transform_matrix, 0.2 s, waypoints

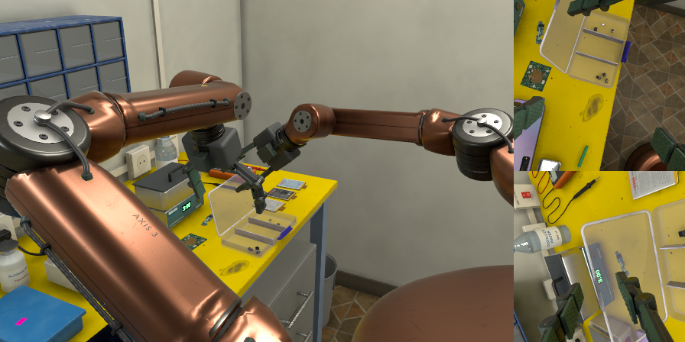R 923 99 142, 55 52 -65, -47 -45 -76, 50. L 722 163 176, 23 -25 -94, -73 -69 0, 138. Camera -134 358 620, 88 -26 -39, -29 -96 -1
right matrix: 0.688 -0.473 0.550 0.923 -0.726 -0.448 0.522 0.099 0.000 -0.758 -0.652 0.142; gripper: 0.050
left matrix: 0.647 -0.726 0.231 0.722 -0.682 -0.687 -0.251 0.163 0.341 0.005 -0.940 0.176; gripper: 0.138

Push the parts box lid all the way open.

right matrix: 0.687 -0.466 0.558 0.934 -0.727 -0.442 0.526 0.109 0.001 -0.766 -0.642 0.136
left matrix: 0.647 -0.727 0.229 0.722 -0.682 -0.687 -0.251 0.163 0.340 0.006 -0.940 0.176
